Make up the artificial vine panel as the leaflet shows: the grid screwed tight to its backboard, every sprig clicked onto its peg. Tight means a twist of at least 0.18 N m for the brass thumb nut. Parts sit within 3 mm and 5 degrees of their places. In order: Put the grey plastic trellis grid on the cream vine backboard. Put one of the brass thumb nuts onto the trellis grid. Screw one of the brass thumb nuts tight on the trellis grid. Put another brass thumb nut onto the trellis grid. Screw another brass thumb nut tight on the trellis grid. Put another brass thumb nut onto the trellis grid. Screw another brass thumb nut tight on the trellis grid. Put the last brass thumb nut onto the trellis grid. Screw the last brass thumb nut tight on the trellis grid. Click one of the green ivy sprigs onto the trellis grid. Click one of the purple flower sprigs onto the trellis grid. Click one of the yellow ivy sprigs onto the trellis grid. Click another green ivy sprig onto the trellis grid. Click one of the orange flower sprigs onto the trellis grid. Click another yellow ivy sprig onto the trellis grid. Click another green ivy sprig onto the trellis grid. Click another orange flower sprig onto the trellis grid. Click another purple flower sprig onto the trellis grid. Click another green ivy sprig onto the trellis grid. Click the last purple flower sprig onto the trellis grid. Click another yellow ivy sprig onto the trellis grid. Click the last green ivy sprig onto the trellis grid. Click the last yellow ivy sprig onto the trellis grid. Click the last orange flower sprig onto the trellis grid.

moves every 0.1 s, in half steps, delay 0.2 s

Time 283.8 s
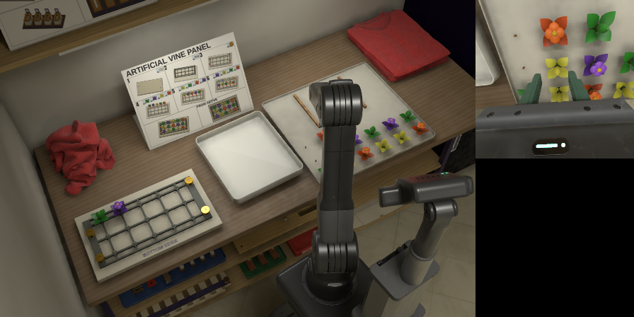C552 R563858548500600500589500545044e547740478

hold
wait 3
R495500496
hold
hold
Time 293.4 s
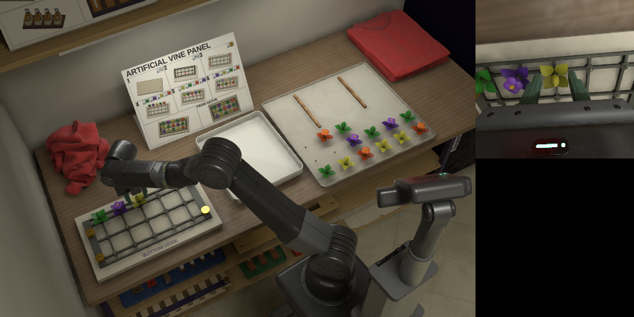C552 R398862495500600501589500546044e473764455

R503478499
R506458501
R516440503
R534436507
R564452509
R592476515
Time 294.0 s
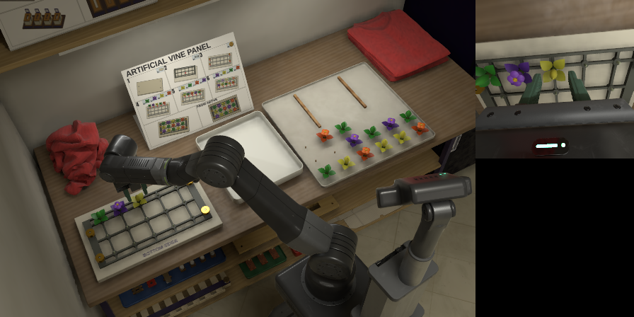C552 R400855495500600501589500546044e476761454

R605492519
R610502519
R610506519
R610506519
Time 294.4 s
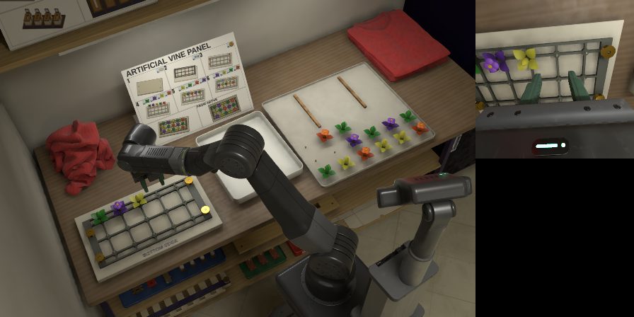C552 R417848499500600501589500546044e489750454

R610506519
R610506519
R610506519
R610506519
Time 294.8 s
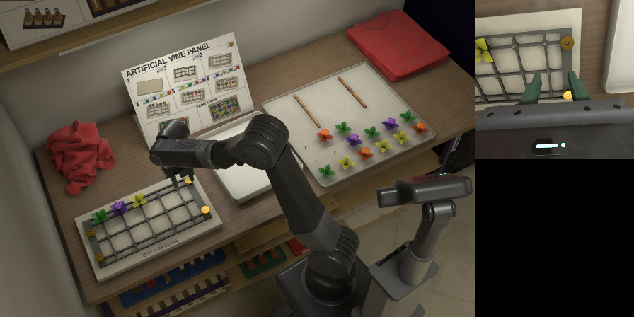C552 R440850503499600501589500546044e502742454

R610506519
R610506519
R610506519
R608508518
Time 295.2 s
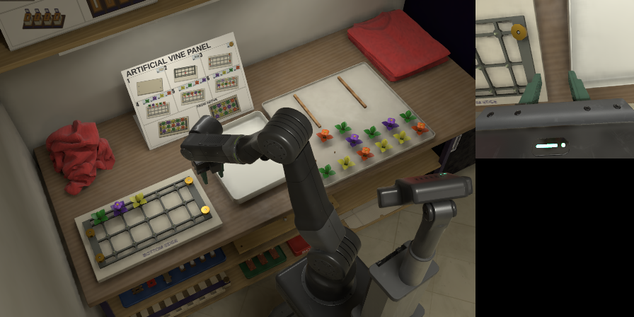C552 R463852507499600501589500546044e515737454

R608508518
R608508518
R610506519
R609506521
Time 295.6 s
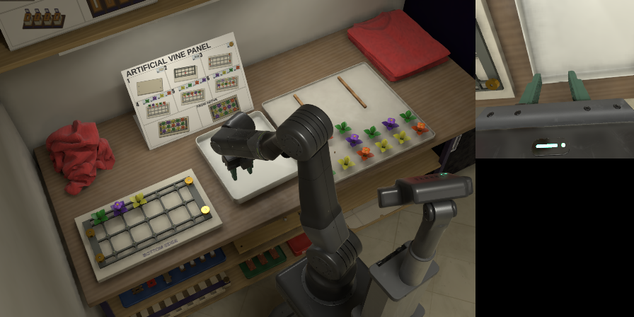C552 R486854511499600501589500546044e525734453

R607506520501502498500
R608508518
R608508518
R607508520
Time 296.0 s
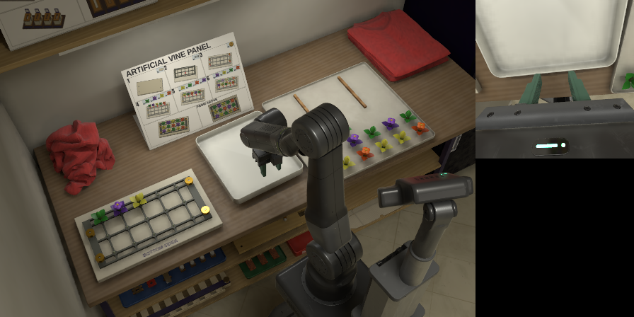C552 R509855515499600501589501546044e534733452

R609508521
R607506520
R601506519
R590506519
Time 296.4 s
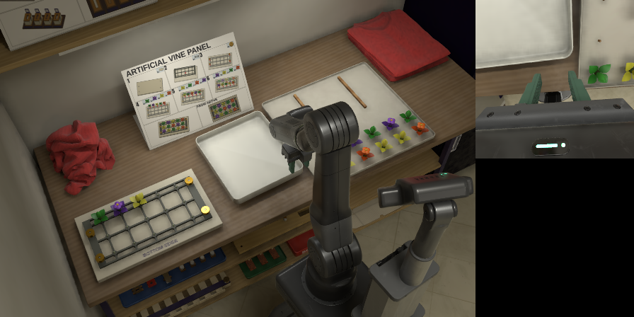C552 R533857519499600501589501545044e540732454

R568504515
R544502509
R523502504
hold
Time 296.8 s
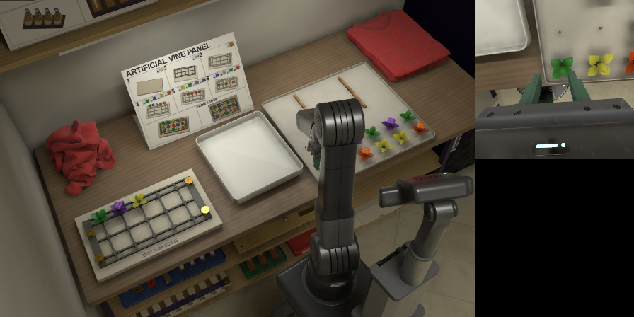C552 R552858523499600501589501545044e544733458

hold
hold
R498498499
hold
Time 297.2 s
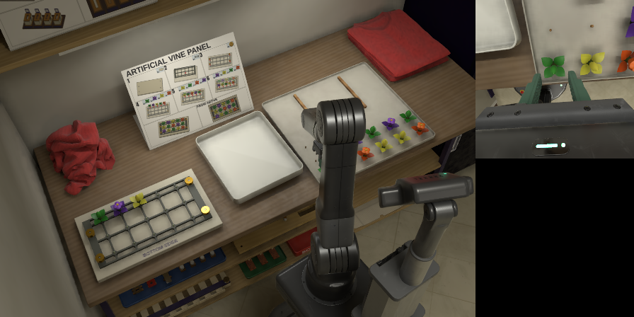C552 R555859523500600501589500545044e545733459

R496498500
hold
R496500498
hold
hold
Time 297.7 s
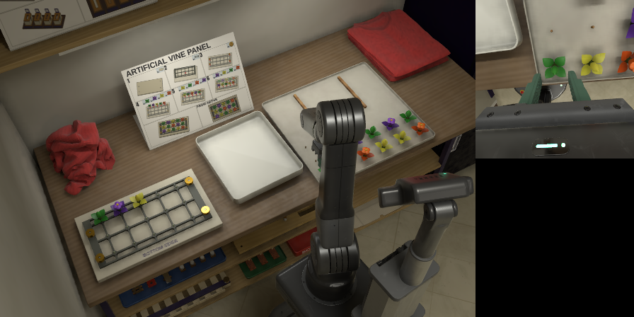C552 R554859524500600501589500545044e545733459

R501512498
R501526498
R501534498
R501534498498500499500
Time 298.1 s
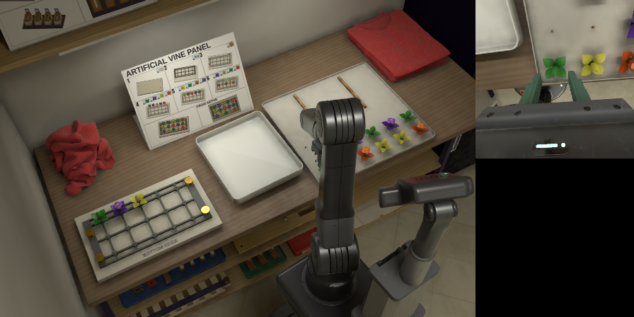C552 R554860523500600501589500545044e545734460

R500528500
R500520500
R501510498
hold
